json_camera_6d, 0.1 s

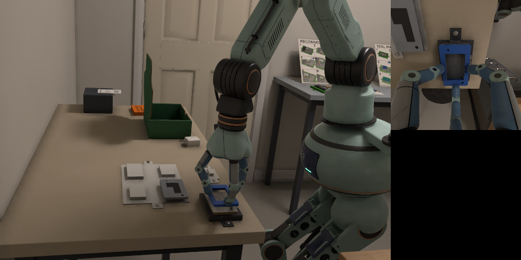R 62 136 837, -8 95 31, 95 17 -27, 50, tips 0 -34 147, 29 18 146, -28 16 146. Camera 439, 8 -95 -32
{"arm": {"position": [0.062, 0.136, 0.837], "rotation": [0.312, -0.266, 0.912, 0.946, 0.171, -0.274], "gripper": 0.050, "thumb": [0.000, -0.034, 0.147], "index": [0.029, 0.018, 0.146], "middle": [-0.028, 0.016, 0.146]}}

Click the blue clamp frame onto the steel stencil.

{"arm": {"position": [0.062, 0.138, 0.837], "rotation": [0.320, -0.261, 0.911, 0.944, 0.166, -0.284], "gripper": 0.036, "thumb": [0.000, -0.026, 0.144], "index": [0.018, 0.010, 0.143], "middle": [-0.019, 0.011, 0.143]}}
